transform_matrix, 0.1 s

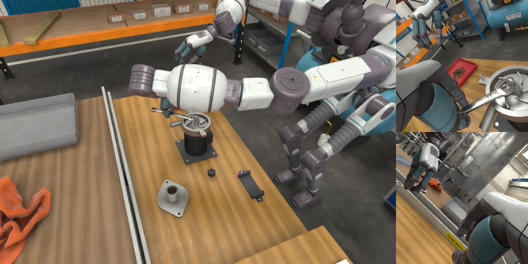R 729 -300 957, 46 -8 -89, 88 20 43, 27, tips 21 34 153, 29 81 154, 5 82 155. L 884 -62 894, -4 -6 -100, 59 80 -7, 10, tips 21 -42 153, 30 -72 154, 6 -73 154. Base. Camera 1072 723 1528, -27 -68 -68, -93 36 2
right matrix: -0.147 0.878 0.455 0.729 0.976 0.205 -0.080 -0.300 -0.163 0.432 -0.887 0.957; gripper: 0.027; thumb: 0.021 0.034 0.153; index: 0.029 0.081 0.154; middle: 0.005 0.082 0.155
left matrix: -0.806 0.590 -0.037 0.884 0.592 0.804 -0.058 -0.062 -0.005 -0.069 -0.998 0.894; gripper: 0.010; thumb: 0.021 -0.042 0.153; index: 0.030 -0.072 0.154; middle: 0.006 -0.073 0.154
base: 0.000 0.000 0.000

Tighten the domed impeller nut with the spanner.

right matrix: -0.147 0.878 0.455 0.729 0.976 0.205 -0.079 -0.300 -0.163 0.432 -0.887 0.957; index: 0.029 0.082 0.154
left matrix: -0.806 0.591 -0.036 0.894 0.592 0.804 -0.056 -0.066 -0.004 -0.066 -0.998 0.895; gripper: 0.000; thumb: 0.022 -0.060 0.147; index: 0.029 -0.060 0.150; middle: 0.006 -0.069 0.152
